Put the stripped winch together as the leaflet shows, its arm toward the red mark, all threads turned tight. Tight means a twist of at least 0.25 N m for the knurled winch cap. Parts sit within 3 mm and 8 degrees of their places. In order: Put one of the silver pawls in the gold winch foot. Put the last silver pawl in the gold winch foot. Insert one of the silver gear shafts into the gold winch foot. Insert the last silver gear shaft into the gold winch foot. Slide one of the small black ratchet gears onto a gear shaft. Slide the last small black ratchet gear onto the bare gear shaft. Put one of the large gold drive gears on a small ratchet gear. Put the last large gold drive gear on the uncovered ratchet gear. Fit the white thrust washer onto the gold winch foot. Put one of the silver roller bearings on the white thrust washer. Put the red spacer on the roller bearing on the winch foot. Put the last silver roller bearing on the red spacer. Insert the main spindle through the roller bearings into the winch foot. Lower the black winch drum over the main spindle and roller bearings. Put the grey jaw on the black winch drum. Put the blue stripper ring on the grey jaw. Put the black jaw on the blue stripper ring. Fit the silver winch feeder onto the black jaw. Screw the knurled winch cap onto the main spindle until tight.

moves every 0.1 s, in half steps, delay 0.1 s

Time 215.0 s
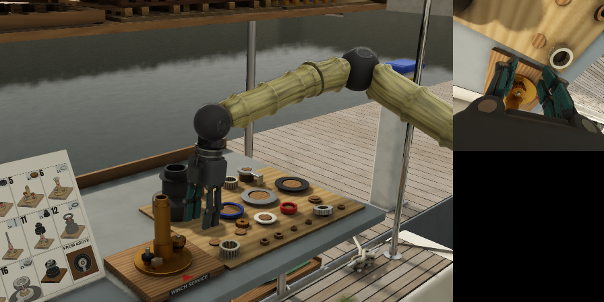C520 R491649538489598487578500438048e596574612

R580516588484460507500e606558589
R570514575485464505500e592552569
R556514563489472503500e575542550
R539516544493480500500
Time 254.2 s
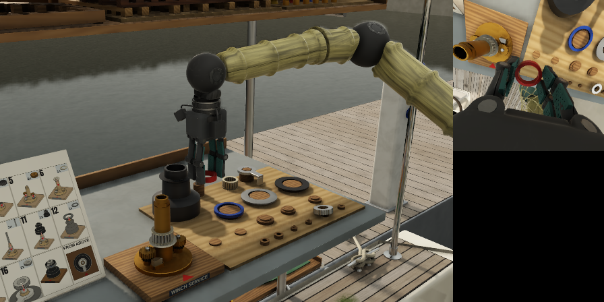C520 R490618535500600500576500565046e595554598

R412478424
R423494434
R443506451
R464514467
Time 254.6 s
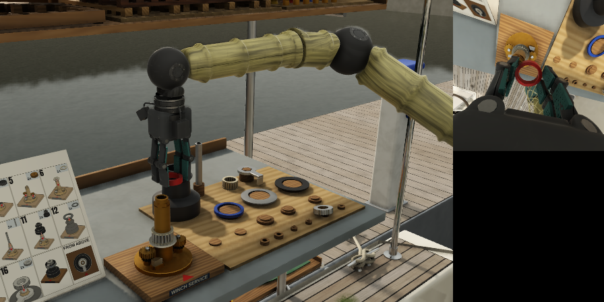C520 R472614519500600500576500565046e579555578

R481518484
R494518494e492516502
Re498512508
R499504502
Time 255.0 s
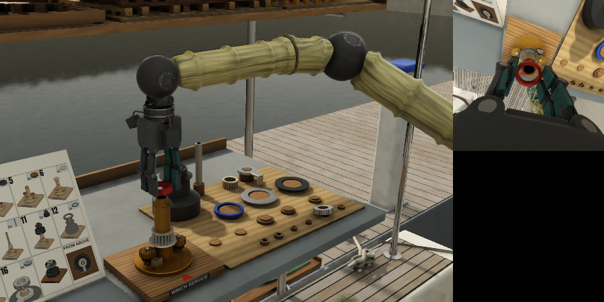C520 R468618515500600500576500565046e574558572

hold
R502500501
hold
R502510501
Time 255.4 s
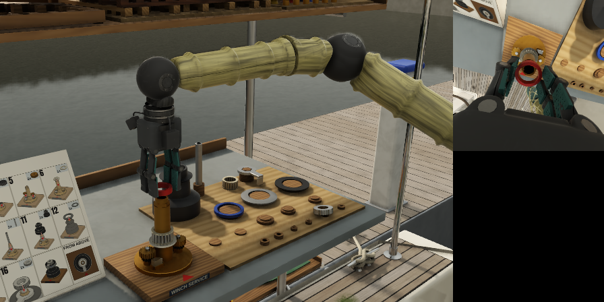C520 R468618515500600500576500565046e574558573

R501520498
R500528500
R500530500
R502526501
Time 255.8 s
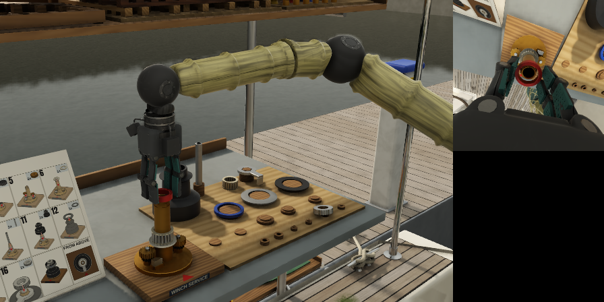C520 R468622516500600500576500565046e574559573

R501520498
R501520498
R500528500
R500542500e494522510
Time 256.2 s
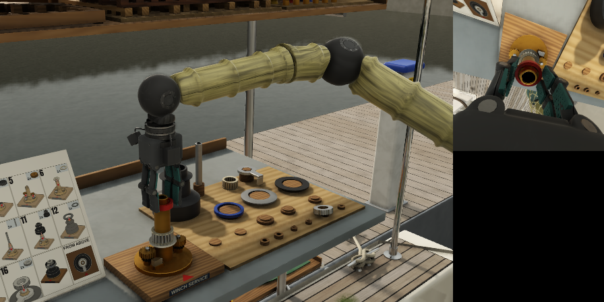C520 R468628515499600500576500565046e573561574

R500554500
R500552500
R500540500
R501524498
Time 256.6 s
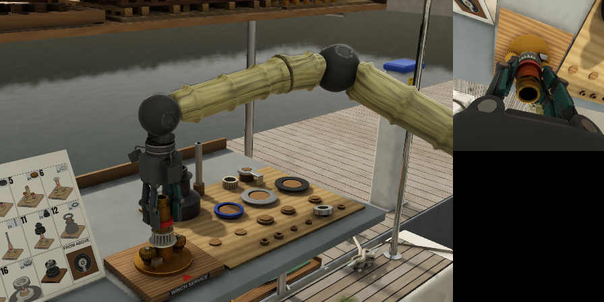C520 R468638516500600500576500565047e571565576

R501514498
hold
hold
R500500500
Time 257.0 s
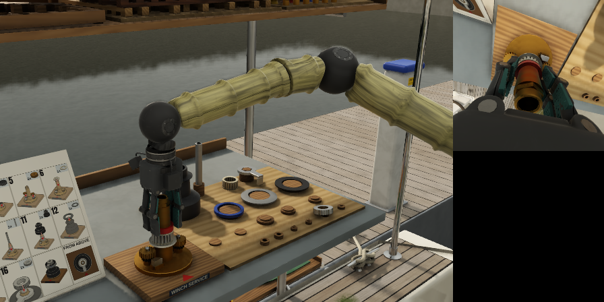C520 R468641516500600500576500565046e571567576

R500500500
R500500500500500500510
R500498500500500500509
hold
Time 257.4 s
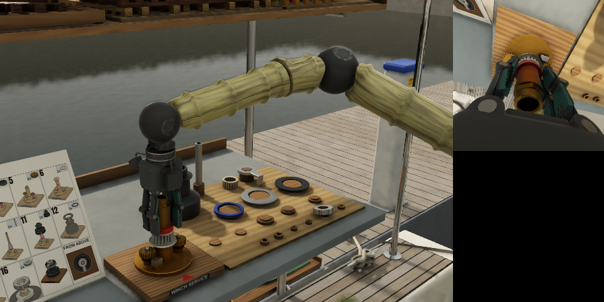C520 R468641516500600500576500565053e571567576

hold
hold
R501500498
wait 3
R500484500
R500464500
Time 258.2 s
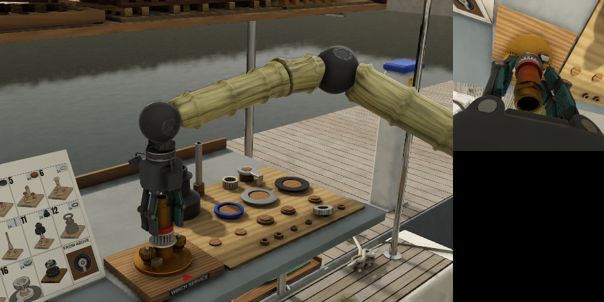C520 R468641516500600500576500565056e571567576

R500434500e509480496
R502412501e511472493
R505400507500502500500e517462494
R512404516500504500510e522460499
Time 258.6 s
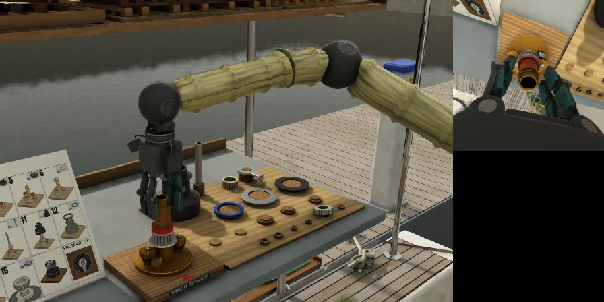C520 R468628516499600500576500565056e573562575

R520428537500508500500
R530460559500512500500
R542498582498516499500
R553526600498520499500e557500584
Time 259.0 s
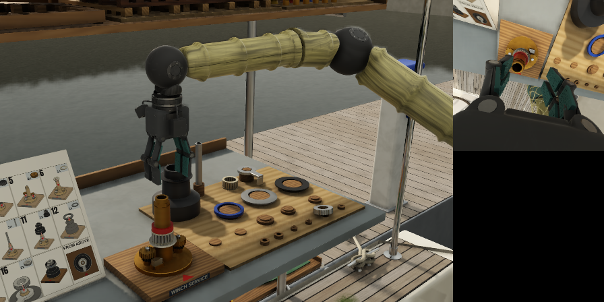C520 R472613523499600500579501561066e580554579

R558540610500524500500e564508593
R561546614501524498500e569510589
R562546612501524498500e570512582
R562544612501524498500e573514577
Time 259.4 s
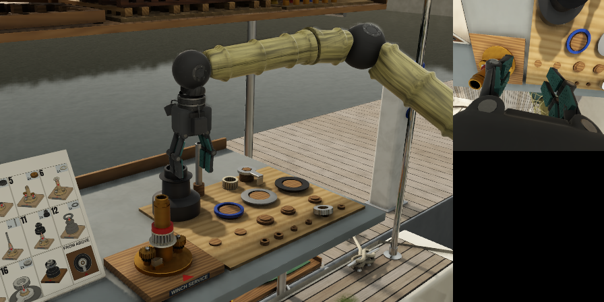C520 R485620546499600500588501547066e594555598

R561544614500524500500e575516574
R558546615500524500500e574518568
R553546616501522498500e569522561
R545546618501522498500e563526555
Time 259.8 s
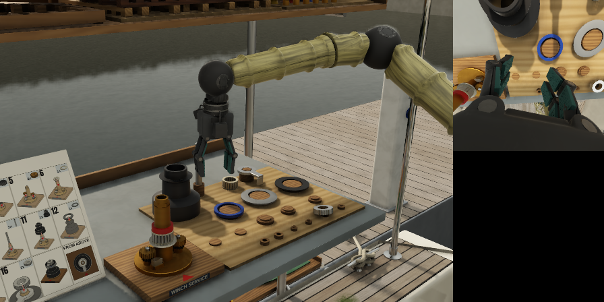C520 R498630571499600500595501530066e610559614

R536546621501524498500e555528548
R528546623500524500500e548530542
R519546627500524500500e537532536
R512544627501524498500e527534529
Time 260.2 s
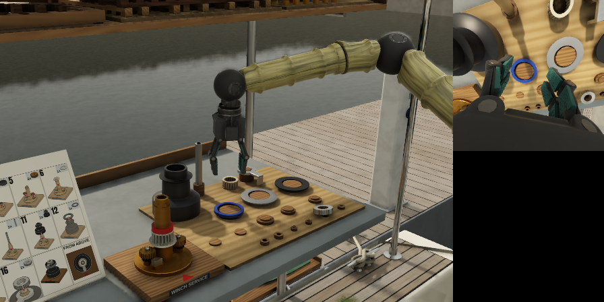C520 R506641598499600500599501513066e622565625

R508540618501522498500e517532522
R504540604502518501500e513528517
R503534578502514501500e506524513
R503530550502508501500
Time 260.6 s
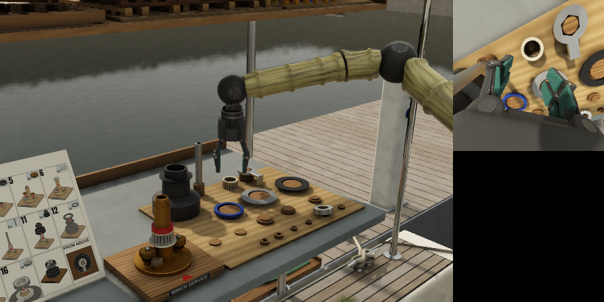C520 R508650624500600499600500497066e627572630

R500526523503504499500
R499518506
R498510499
R499502497
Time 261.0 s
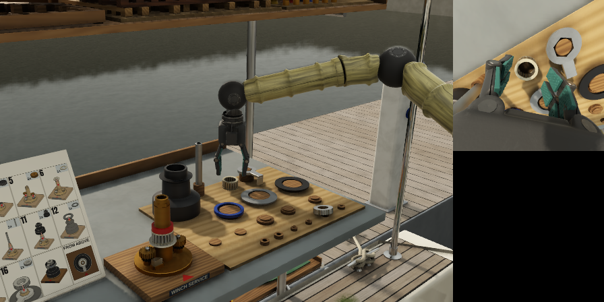C520 R509656631500600500600500492066e627575632

hold
R498498496
R498500496
R498508496
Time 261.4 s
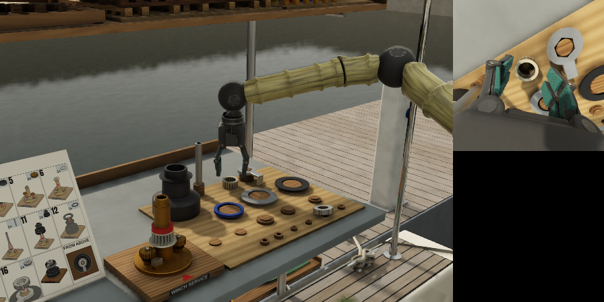C520 R509656631500600500600500492066e626575631

R496518495
R496524495
R497526498
R500520500499500502500
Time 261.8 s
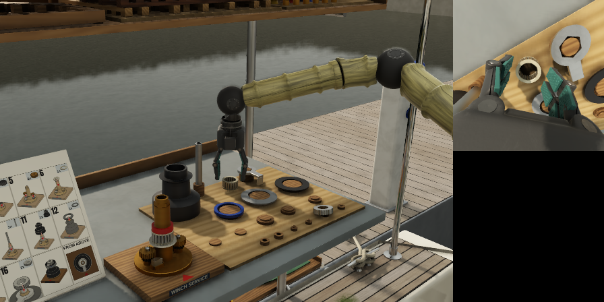C520 R508660630500600500600500492066e625576631

R502514501
hold
R501502498
R499500497500500500479
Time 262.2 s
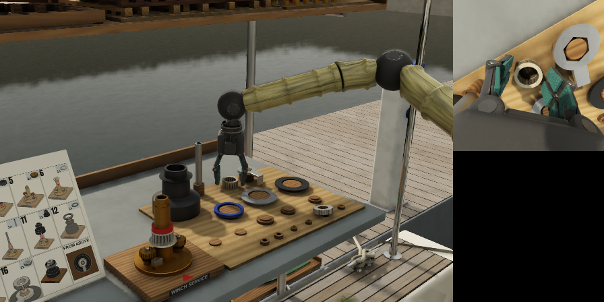C520 R508663630499600500600501492066e625578632

hold
hold
hold
hold
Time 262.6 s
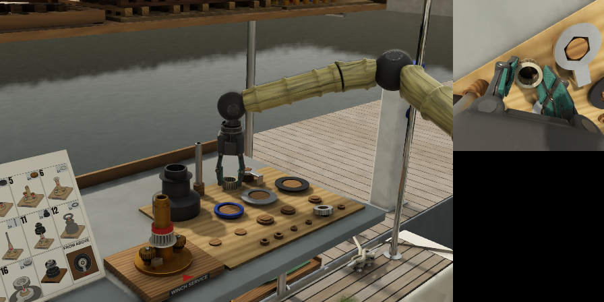C520 R508663630499600500600501492048e625578632

R500498500501500498495
hold
R499498497500500500500
hold
